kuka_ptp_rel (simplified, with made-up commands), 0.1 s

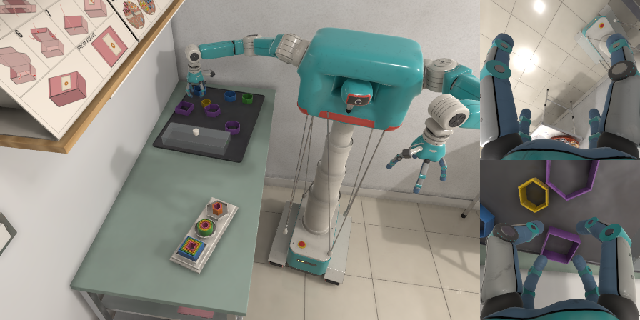R joints -53 47 56 85 70 -89 -28, -44 -744 968, 1 0 -100, 90 -44 0, 55, tips 0 -35 123, 34 0 123, 0 34 123, -34 0 123. L joints 87 54 -60 94 -81 104 -31, 473 213 1223, 0 0 -100, 0 -100 0, 126, tips 0 73 123, 73 0 123, 0 -73 123, -73 0 123. Torso joints 580. Base. Camera 1292 -54 1929, -68 -23 -69, -33 94 1

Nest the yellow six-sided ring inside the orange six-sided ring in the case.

R: PTP_REL {A1 -0.41, A2 -1.36, A3 0.73, A4 0.60, A5 -0.43, A6 -0.21, A7 -4.92}
R: GRIP(55.7)
